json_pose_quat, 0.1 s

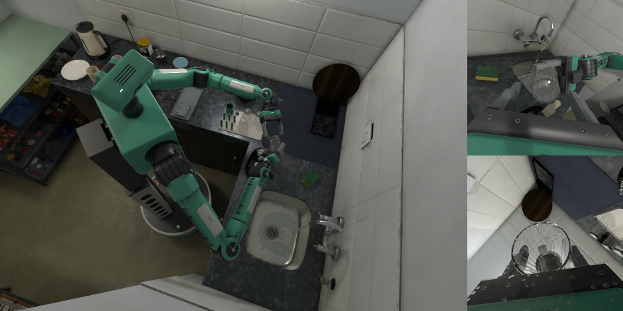R 611 -302 1100, 90 40 -19, -38 46 -80, 67. L 623 -241 1134, -32 -88 -34, -93 22 30, 92. Base. Camera 64 -646 2223, 26 34 -91, 84 -54 4
{"right": {"position": [0.611, -0.302, 1.100], "rotation": [0.613, -0.489, 0.598, -0.169], "gripper": 0.067}, "left": {"position": [0.623, -0.241, 1.134], "rotation": [0.515, 0.574, -0.586, 0.249], "gripper": 0.092}, "base": [0.000, 0.000, 0.000]}

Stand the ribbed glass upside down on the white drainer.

{"right": {"rotation": [0.613, -0.489, 0.598, -0.168], "gripper": 0.057}, "left": {"position": [0.612, -0.269, 1.124], "rotation": [0.515, 0.574, -0.586, 0.251]}}
